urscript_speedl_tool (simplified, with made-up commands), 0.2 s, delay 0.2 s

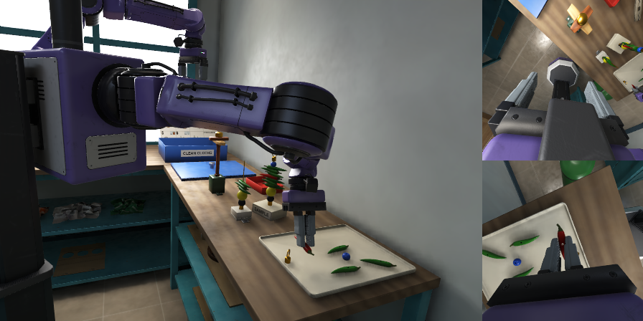R 178 342 643, 8 93 -36, -98 1 -19, 13. L -183 -19 1117, 0 100 0, 81 0 -58, 94. Base. Camera 426, 1 23 97, 100 -6 0

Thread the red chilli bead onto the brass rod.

right: speedl(in_tool([-0.204, 0.035, -0.202, 0.08, 0.03, -0.19]), a=5)
right: rq_move(233)
left: speedl(in_tool([0.000, 0.000, 0.000, 0.00, 0.00, 0.00]), a=5)
left: rq_move(0)
set_base([0.000, 0.000, 0.00])
